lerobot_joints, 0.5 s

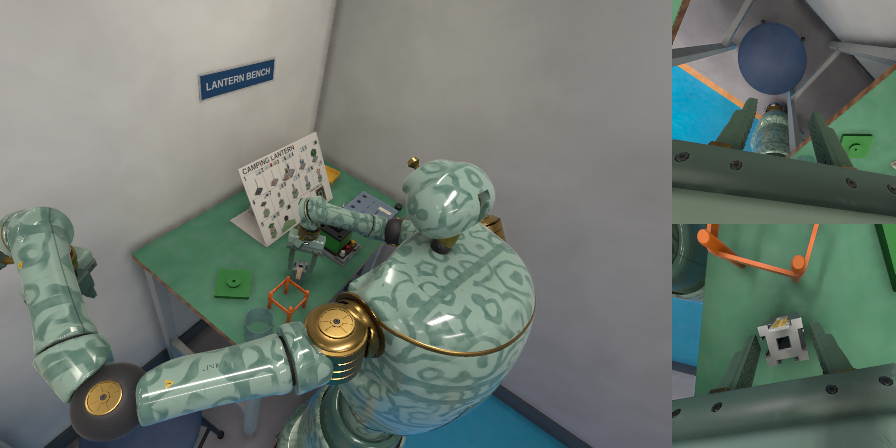R joints 53 10 -57 92 105 -129 -21, 418 2 67, -17 19 -97, 74 67 0, 57. L joints 87 75 -65 80 132 -130 -87, 457 547 254, 0 0 -100, 67 -74 0, 58. Torso joints 325. Base. Camera -75 497 923, 47 -57 -67, -63 -75 20
{"right_j1.pos": 53.0, "right_j2.pos": 10.3, "right_j3.pos": -56.9, "right_j4.pos": 92.5, "right_j5.pos": 105.4, "right_j6.pos": -129.1, "right_j7.pos": -20.6, "right_grip.pos": 52, "left_j1.pos": 87.0, "left_j2.pos": 74.9, "left_j3.pos": -65.4, "left_j4.pos": 79.8, "left_j5.pos": 131.8, "left_j6.pos": -130.3, "left_j7.pos": -87.0, "left_grip.pos": 53, "t1.pos": 325.0, "forward.pos": 0.0, "left.pos": 0.0, "turn_left.pos": 0.0}

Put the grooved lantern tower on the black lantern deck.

{"right_j1.pos": 52.0, "right_j2.pos": 9.7, "right_j3.pos": -55.8, "right_j4.pos": 92.2, "right_j5.pos": 104.8, "right_j6.pos": -130.1, "right_j7.pos": -20.7, "right_grip.pos": 35, "left_j1.pos": 87.0, "left_j2.pos": 74.9, "left_j3.pos": -65.4, "left_j4.pos": 79.8, "left_j5.pos": 131.8, "left_j6.pos": -130.3, "left_j7.pos": -87.0, "left_grip.pos": 53, "t1.pos": 325.0, "forward.pos": 0.0, "left.pos": 0.0, "turn_left.pos": 0.0}
